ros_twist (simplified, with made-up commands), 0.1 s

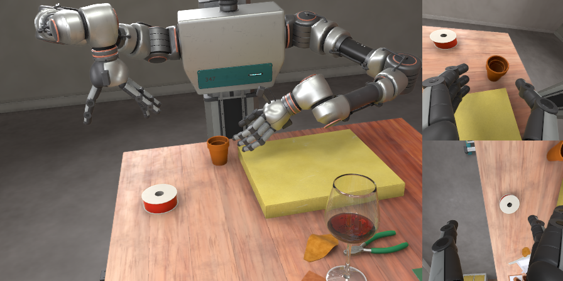R 575 -345 247, 0 0 -100, 0 100 0, 126, tips 0 -76 145, 23 103 129, 0 74 147, -23 103 129. L 462 -19 108, -19 -83 -52, -98 16 10, 86, tips 0 53 146, 23 -51 147, 0 -51 147, -23 -51 147. Camera 1636 -146 687, -89 2 -45, 7 99 -8

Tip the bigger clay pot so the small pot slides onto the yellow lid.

right_twist: {linear: {x: 0.000, y: 0.000, z: 0.000}, angular: {x: 0.00, y: 0.00, z: 0.00}}
right_gripper: {position: 0.126}
right_thumb: {thumb_x: 0.000, thumb_y: 0.000, thumb_z: 0.000}
right_index: {index_x: 0.000, index_y: 0.000, index_z: 0.000}
right_middle: {middle_x: 0.000, middle_y: 0.000, middle_z: 0.000}
right_ring: {ring_x: 0.000, ring_y: 0.000, ring_z: 0.000}
left_twist: {linear: {x: -0.022, y: -0.040, z: -0.062}, angular: {x: -0.27, y: -0.21, z: -0.45}}
left_gripper: {position: 0.087}
left_thumb: {thumb_x: 0.000, thumb_y: 0.000, thumb_z: 0.000}
left_index: {index_x: 0.000, index_y: 0.000, index_z: 0.000}
left_middle: {middle_x: 0.000, middle_y: 0.000, middle_z: 0.000}
left_ring: {ring_x: 0.000, ring_y: 0.000, ring_z: 0.000}
